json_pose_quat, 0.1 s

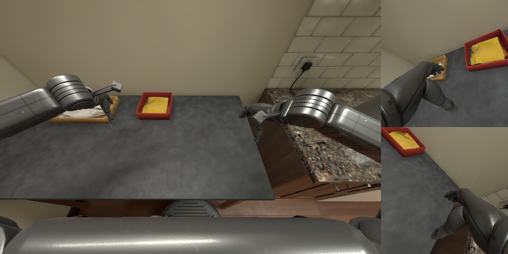R 374 -232 193, 0 0 -100, 98 21 0, 96, tips 15 -12 123, 21 106 124, 4 106 126, -12 107 122, -28 104 103. L 444 338 203, 8 3 -100, -90 -42 -8, 96, tips 15 12 123, 21 -106 124, 4 -107 125, -13 -107 122, -28 -104 102. Base. Head 0 53. Camera 67 0 594, 60 0 -80, 0 -100 0
{"right": {"position": [0.374, -0.232, 0.193], "rotation": [0.002, -0.629, -0.778, 0.000], "gripper": 0.096, "thumb": [0.015, -0.012, 0.123], "index": [0.021, 0.106, 0.124], "middle": [0.004, 0.106, 0.126], "ring": [-0.012, 0.107, 0.122], "little": [-0.028, 0.104, 0.103]}, "left": {"position": [0.444, 0.338, 0.203], "rotation": [0.033, -0.843, 0.536, -0.023], "gripper": 0.096, "thumb": [0.015, 0.012, 0.123], "index": [0.021, -0.106, 0.124], "middle": [0.004, -0.107, 0.125], "ring": [-0.013, -0.107, 0.122], "little": [-0.028, -0.104, 0.102]}, "base": [0.000, 0.000, 0.000], "head": [0.000, 0.918]}

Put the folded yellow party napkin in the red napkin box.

{"done": true}
